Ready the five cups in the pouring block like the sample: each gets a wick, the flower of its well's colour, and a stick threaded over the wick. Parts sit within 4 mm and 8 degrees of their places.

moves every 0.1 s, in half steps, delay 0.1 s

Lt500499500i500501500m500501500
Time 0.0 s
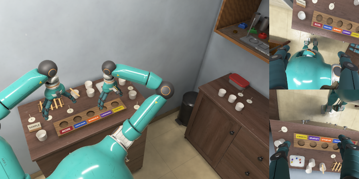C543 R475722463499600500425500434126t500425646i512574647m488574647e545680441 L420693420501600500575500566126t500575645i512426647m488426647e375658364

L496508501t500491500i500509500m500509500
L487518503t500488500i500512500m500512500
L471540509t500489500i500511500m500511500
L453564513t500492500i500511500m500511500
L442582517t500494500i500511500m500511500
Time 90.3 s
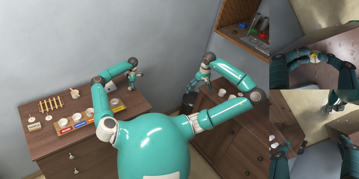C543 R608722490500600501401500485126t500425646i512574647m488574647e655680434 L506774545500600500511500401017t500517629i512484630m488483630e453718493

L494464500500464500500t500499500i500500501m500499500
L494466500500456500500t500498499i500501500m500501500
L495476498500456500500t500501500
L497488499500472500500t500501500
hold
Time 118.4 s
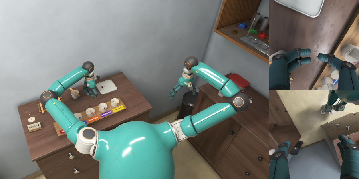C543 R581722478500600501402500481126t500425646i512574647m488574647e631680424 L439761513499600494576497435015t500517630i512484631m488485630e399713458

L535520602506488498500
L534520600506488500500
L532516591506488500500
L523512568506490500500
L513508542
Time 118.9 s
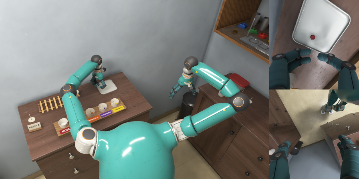C543 R581722478500600501402500481126t500425646i512574647m488574647e631680424 L448766538500600498583499444015t500517630i512484631m488485630e420716472

L506504519
hold
L498500501
hold
L501502502
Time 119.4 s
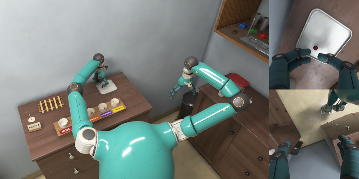C543 R581722478500600501402500481126t500425646i512574647m488574647e631680424 L449767542500600499583500444015t500517630i512484631m488485630e423717473

L511512503
L518524505
L514528504
L504526501
L500520500
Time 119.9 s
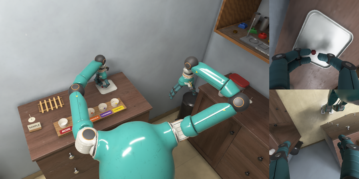C543 R581722478500600501402500481126t500425646i512574647m488574647e631680424 L452772543500600499583500444015t500517630i512484631m488485630e425719474

L498514501
L500508500
L500506500
L500502500
hold
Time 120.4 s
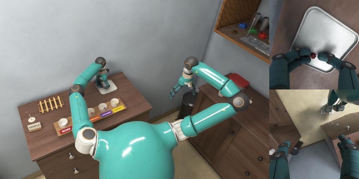C543 R581722478500600501402500481126t500425646i512574647m488574647e631680424 L452775543500600500583500444015t500517630i512484631m488485630e424720474

Lt500495500i500504500m500504500
Lt500494500i500505500m500505500
Li500505500
Lt500496500i500505500m500505500
Lt500501500i500501500m500505500
Lt500501499m500500499
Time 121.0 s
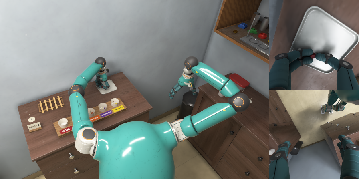C543 R581722478500600501402500481126t500425646i512574647m488574647e631680424 L452774543500600500583500444004t500511630i512489631m488490631e424720474

Lt500499498i500502498m500500499
Li500502499
Lt500498499
hold
hold
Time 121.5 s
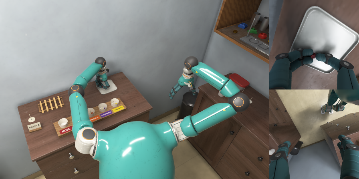C543 R581722478500600501402500481126t500425646i512574647m488574647e631680424 L452775543500600500583500444004t500512629i512490630m488491630e424720474

L500490500
L498476499
L481460487500498500500
L465454473500496500500
L441456457500496500500
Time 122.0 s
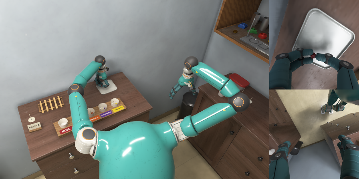C543 R581722478500600501402500481126t500425646i512574647m488574647e631680424 L451770542500600500583500445004t500512629i512490631m488491630e423718473

L426464447500494500500
L417474439500494500500
L419480439500494500500
L417484439498494501500
L417486439498494499500
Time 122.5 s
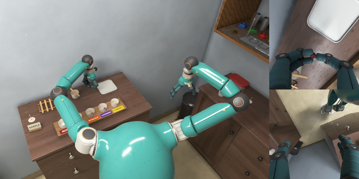C543 R581722478499600501402500481126t500425646i512574647m488574647e631680424 L429760527500600501586501450004t500512629i512490631m488491630e398713457

L416490437499494498500
L416492437500494500500
L414494438498494501500
L415494440498494501500
L417496439500494500500e461484426
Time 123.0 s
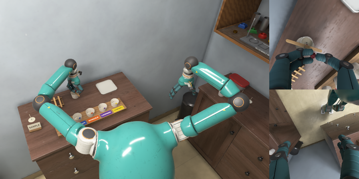C543 R581722478499600501402500481126t500425646i512574647m488574647e631680424 L407758510500600500589500455004t500512629i512490631m488491630e382712438

L417498439500494500500
L416498437498494501500
L416500437498494501500
L415498440500494500500
L415500440500494500500
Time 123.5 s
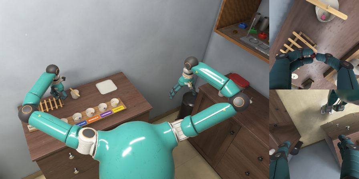C543 R581722478499600501402500481126t500425646i512574647m488574647e631680424 L384757493500600500591500460004t500512629i512490631m488491630e375709418

L417502439500494500500
L416502437500494500500
L414504438500494500500
L417506439500494500500
L425506445498494501500
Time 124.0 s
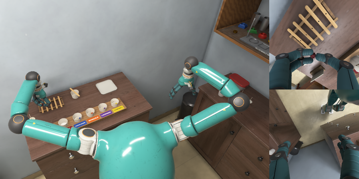C543 R581722478499600501402500481126t500425646i512574647m488574647e631680424 L363758478500600500593500464004t500512629i512490631m488491630e373707404

L436508454498494501500
L455510468
L473508481
hold
L498500499
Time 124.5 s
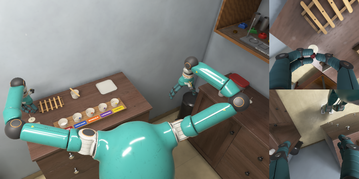C543 R581722478500600501402500481126t500425646i512574647m488574647e631680424 L348760467500600500595500468004t500512629i512490631m488491630e373706397

hold
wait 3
L502500501
hold
L501500502
hold
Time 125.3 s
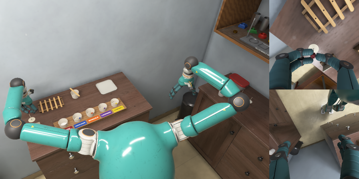C543 R581722478500600501402500481126t500425646i512574647m488574647e631680424 L348760468500600500595500468004t500512629i512490631m488491630e373706397

hold
L496506499
L493514498
L495532497
L498548499
L499554498
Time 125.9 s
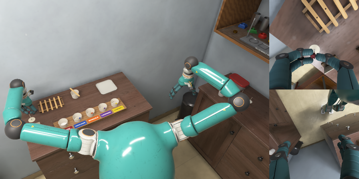C543 R581722478500600501402500481126t500425646i512574647m488574647e631680424 L347765467500600499595500468004t500512629i512490631m488491630e373706397

L500550500t500499500i500502498m500501499
L500536500
L500524500
L500514500
L500508500i500501500
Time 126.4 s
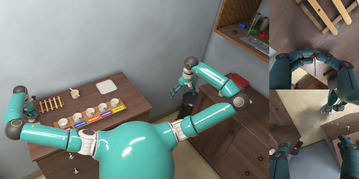C543 R581722478500600501402500481126t500425646i512574647m488574647e631680424 L347775467500600500595500468004t500512629i512491629m488491629e373708397

Lt500499500
Lt500501500i500499500m500499500
Lt500503500i500498500m500497500
L500502500t500504500i500496500m500496500
Lt500505500i500495500m500495500
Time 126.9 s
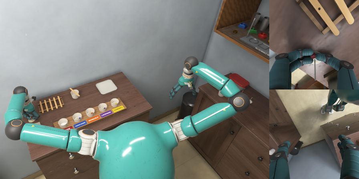C543 R581722478500600501402500481126t500425646i512574647m488574647e631680424 L347775467500600500595500468006t500513629i512490630m488490629e373708398

hold
Lt500504501i500498500
hold
hold
Lt500502501
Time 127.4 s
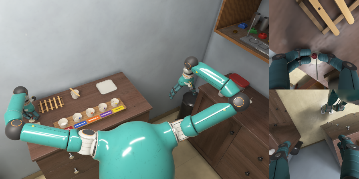C543 R581722478500600501402500481126t500425646i512574647m488574647e631680424 L347775467500600500595500468015t500518629i512485630m488485629e373708397

hold
hold
Lt500501501
L500500500
L500496500
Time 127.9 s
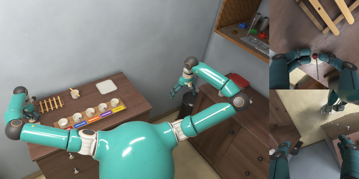C543 R581722478500600501402500481126t500425646i512574647m488574647e631680424 L347775467500600500595500468016t500519629i512485630m488485629e373708397

L500490500t500500501
L500480500t500499500m500499500
L498474499500482500500t500497500i500499501m500499501
L496472499500450500500
L495472497500424500500
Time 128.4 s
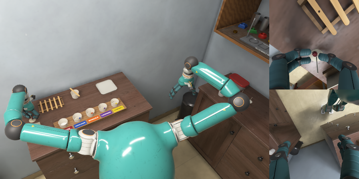C543 R581722478500600501402500481126t500425646i512574647m488574647e631680424 L347771467500600500597500477016t500517630i512485630m488485630e373707397

L495474497500414500500
L496480495500414500500
L496484495500414500500
L499490496500430500500
L499496498500464500500
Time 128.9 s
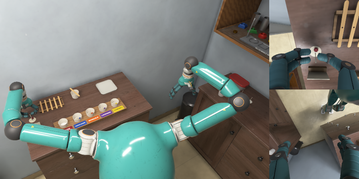C543 R581722478500600501402500481126t500425646i512574647m488574647e631680424 L346765466500600500586500552015t500516630i512484631m488484630e373706396

L500500500500490500500
hold
hold
L506500498
L510498497t500496500i500504500m500504500
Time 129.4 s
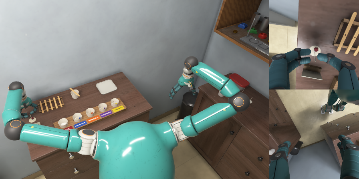C543 R581722478500600501402500481126t500425646i512574647m488574647e631680424 L346765466500600500580500559015t500516630i512484631m488484630e373706396

L508498498t500495500i500505500m500505500
Li500505500
Lt500496500i500505500m500505500
Lt500497500i500505500m500505500
Lt500496500i500505500m500505500
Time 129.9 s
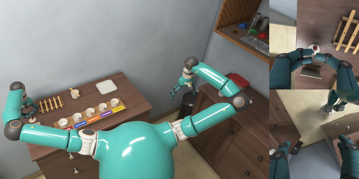C543 R581722478500600501402500481126t500425646i512574647m488574647e631680424 L347765466500600500581500559002t500510630i512491631m488491630e373706395

Lt500496500i500505500m500505500
L500498500t500500499i500501500m500501500
L500494500t500499498i500502499m500501499
L500490500
L500486500t500498499m500501499
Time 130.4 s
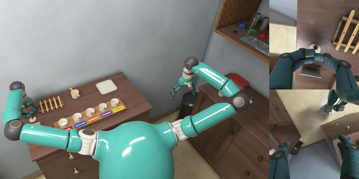C543 R581722478500600501402500481126t500425646i512574647m488574647e631680424 L347764466500600500581500559000t500508629i512495630m488494630e373705395

L500490500
hold
Lm500502500
hold
hold
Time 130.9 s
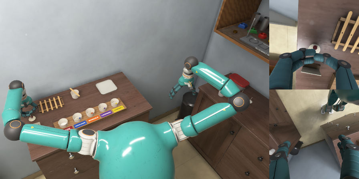C543 R581722478500600501402500481126t500425646i512574647m488574647e631680424 L347762466500600500581500559000t500507629i512496630m488494630e373705395

hold
hold
L492496502494500487500
L489490505489500478500
L497486505490502482500
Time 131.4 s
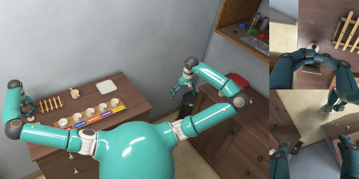C543 R581722478500600501402500481126t500425646i512574647m488574647e631680424 L346761466508600496580495559000t500507629i512496630m488495631e373708400

L508480500496506493500
L531470493500520500500
L554464486501538502500
L584466481498558501500
L608472478498574501500
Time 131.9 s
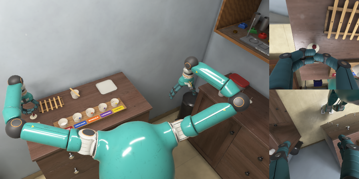C543 R581722478500600501402500481126t500425646i512574647m488574647e631680424 L358754464509599491593495536000t500507629i512496630m488495631e373705397

L620480474500582500500
L623484471499584498500t500499500
L623490471499584498500
L620494474499582498500m500502499
L602496478499572498500
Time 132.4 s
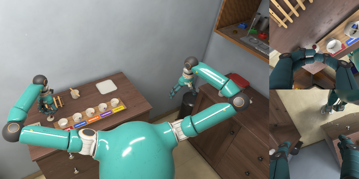C543 R581722478500600501402500481126t500425646i512574647m488574647e631680424 L390750456500599488592495461000t500507629i512496630m488495631e375701391

L580498482499556498500
L555500488499538498500
L534502494499522498500
L516500497499510498500
hold
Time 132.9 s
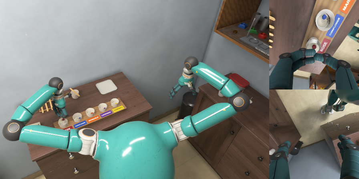C543 R581722478500600501402500481126t500425646i512574647m488574647e631680424 L403750453496599488575495434000t500507629i512496630m488495630e375702393

L500500500
hold
hold
L499508502497500497500
L499516502496500495500
L499528502
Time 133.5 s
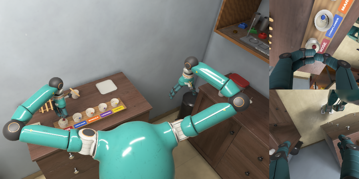C543 R581722478500600501402500481126t500425646i512574647m488574647e631680424 L403751454498599487575493434000t500507629i512496630m488495630e374702393

L500534500
L499538498
L500538500
L500530500
L500520500
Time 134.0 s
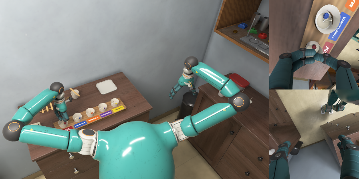C543 R581722478500600501402500481126t500425646i512574647m488574647e631680424 L403761454499599486575492434000t500507629i512496630m488495630e374702393

L500512500
L500508500m500501499
L501504502m500501500
Lt500501500i500499500m500499500
Lt500503500i500497500m500497500
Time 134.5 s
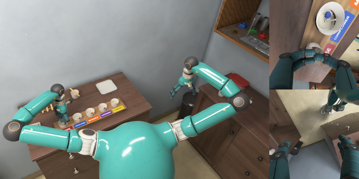C543 R581722478500600501402500481126t500425646i512574647m488574647e631680424 L403762454499599487575492434000t500507629i512496630m488495630e374703393

Lt500504500i500496500m500496500
Lt500505500i500495500m500495500
Lt500507500i500491500m500492500
hold
hold
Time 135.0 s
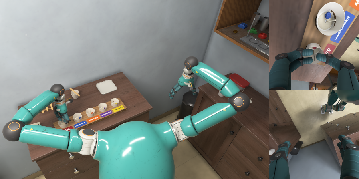C543 R581722478500600501402500481126t500425646i512574647m488574647e631680424 L403763454499599487575492434012t500515629i512487630m488487630e374703393

hold
hold
hold
hold
L500484500
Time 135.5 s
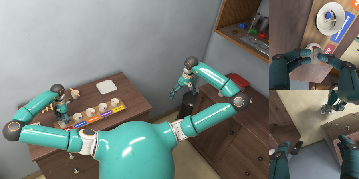C543 R581722478500600501402500481126t500425646i512574647m488574647e631680424 L403763454499599487575492434015t500517629i512485630m488485630e374703393

L497472505500496500500
L483478541502472501500
L467494579506444500500t500499500
L458508603508428500500e494528571
L454516610509424502500e499524571
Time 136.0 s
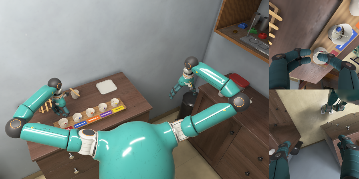C543 R581722478500600501402500481126t500425646i512574647m488574647e631680424 L397759468503599490593493463014t500516629i512485630m488485630e373707402

L454520612508422506500
L456524611509422508500
L457524607509424508500
L460522598506430507500
L470516574506448505500
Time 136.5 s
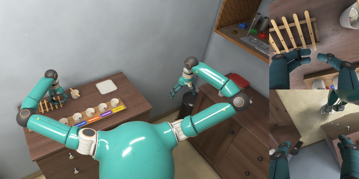C543 R581722478500600501402500481126t500425646i512574647m488574647e631680424 L385765496502600498595498531014t500516629i512485630m488485630e376714424

L483510547504468505500
L492504521
hold
L500500500502500501500
L500500500
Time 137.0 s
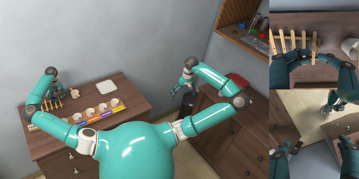C543 R581722478500600501402500481126t500425646i512574647m488574647e631680424 L383766503500600500590500544014t500516629i512485630m488485630e377716429

L500500500500500500500
hold
L500502500
L499514502
L499526502
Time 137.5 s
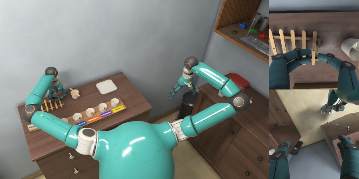C543 R581722478500600501402500481126t500425646i512574647m488574647e631680424 L383767503500600500590500545014t500516629i512485630m488485630e377716429

L498528501
L500522500
L500514500
L500510500
hold
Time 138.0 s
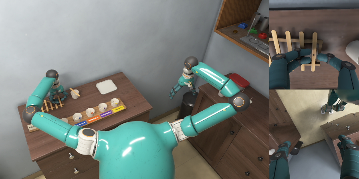C543 R581722478500600501402500481126t500425646i512574647m488574647e631680424 L383772503500600500590500544014t500516629i512485630m488485630e377718429

hold
Lt500496500i500503500m500504500
Lt500495500i500504500
Lm500504500
Lt500497500i500504500m500504500
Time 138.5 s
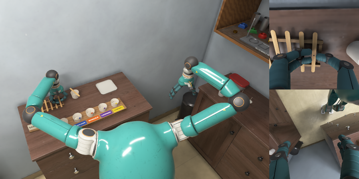C543 R581722478500600501402500481126t500425646i512574647m488574647e631680424 L383773503500600500590500544006t500512629i512488630m488489630e377718429

Lt500497500i500504500m500504500
Lt500501500i500499500m500500501
Lt500499498i500501499m500501499
hold
Lt500498499i500502500m500502499
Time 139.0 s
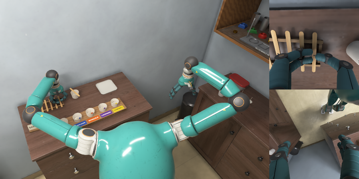C543 R581722478500600501402500481126t500425646i512574647m488574647e631680424 L383773503500600500590500544005t500511629i512489630m488490630e377718429

hold
hold
L502488499
L508474500
L537460497500498500500
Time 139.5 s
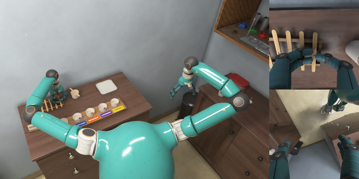C543 R581722478500600501402500481126t500425646i512574647m488574647e631680424 L383771503500600500590500544004t500511629i512490631m488490630e377718429

L569454494
L593460491500498500500
L602468490500498500500e512482519
L606476491500498500500
L606480491500498500500
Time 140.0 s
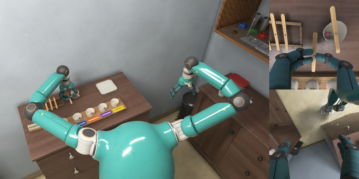C543 R581722478500600501402500481126t500425646i512574647m488574647e631679424 L404761501500600500589500546004t500511629i512490631m488490631e379714431

L608488490498496499500
L608484490
L608486491
L608488490500498500500
L608490491500496500500e538490551
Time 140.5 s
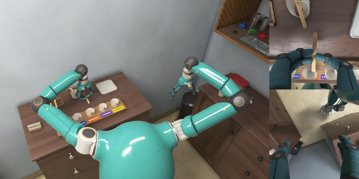C543 R581722478500600501402500481126t500425646i512574647m488574647e631679424 L436757498500600500588500548004t500511629i512490631m488490631e387713444

L610492490
L608494490499498498500
L608492491501498498500
L603498490i500502499
L596502492500498500500
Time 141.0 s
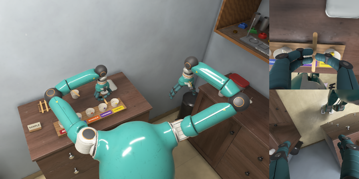C543 R581722478500600501402500481126t500425646i512574647m488574647e631679424 L465755495500600500586500550004t500511629i512490631m488490631e401711459

L570504496
L541506498500498500500
L518504499
hold
hold
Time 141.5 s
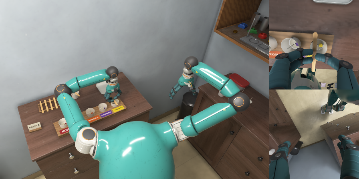C543 R581722478500600501402500481126t500425646i512574647m488574647e631680424 L476756495500600500586500552004t500511629i512490631m488490631e409711465

hold
L505504511
L511508522498502501500
L510510518
L504508507
hold
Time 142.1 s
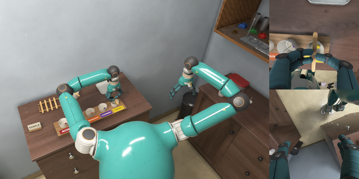C543 R581722478500600501402500481126t500425646i512574647m488574647e631680424 L478758498500600499586501551004t500511629i512490631m488490631e411712466

L500502500
L500502500
hold
hold
hold
